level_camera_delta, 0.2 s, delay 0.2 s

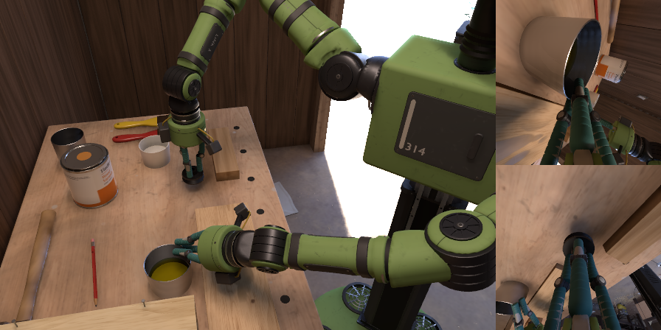R -140 647 787, 0 100 0, 24 0 97, 23. L -137 656 547, -75 50 43, -64 -70 -31, 9. Camera 712, 0 63 78, 100 1 0

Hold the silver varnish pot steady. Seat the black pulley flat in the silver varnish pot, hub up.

R495442438500528500478 L500501500500500500491
